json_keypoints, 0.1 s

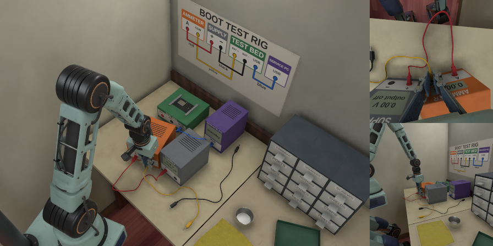R 394 -26 797, 9 0 -100, 4 100 0, 11. Base. Camera -216 -428 1902, 60 24 -76, 38 -92 1
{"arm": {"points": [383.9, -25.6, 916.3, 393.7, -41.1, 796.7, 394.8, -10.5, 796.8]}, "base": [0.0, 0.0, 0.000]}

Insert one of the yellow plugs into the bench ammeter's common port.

{"arm": {"points": [384.0, -25.7, 917.3, 394.0, -36.0, 797.7, 394.7, -15.6, 797.8]}, "base": [-0.1, 0.0, 0.000]}
